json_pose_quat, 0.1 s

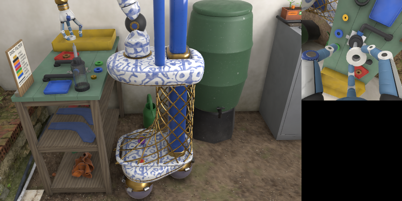R 434 -107 1040, -14 2 -99, 98 -11 -14, 63, tips 0 -47 147, 31 17 148, -33 17 147. Base. Camera -33 1415 1528, 2 -85 -53, -100 0 -3
{"arm": {"position": [0.434, -0.107, 1.040], "rotation": [0.052, -0.745, -0.664, 0.045], "gripper": 0.063, "thumb": [0.000, -0.047, 0.147], "index": [0.031, 0.017, 0.148], "middle": [-0.033, 0.017, 0.147]}, "base": [0.000, 0.000, 0.000]}

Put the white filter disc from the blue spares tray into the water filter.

{"arm": {"position": [0.429, -0.125, 1.026], "rotation": [0.051, -0.718, -0.692, 0.051], "gripper": 0.049, "index": [0.022, 0.016, 0.146], "middle": [-0.023, 0.016, 0.145]}}
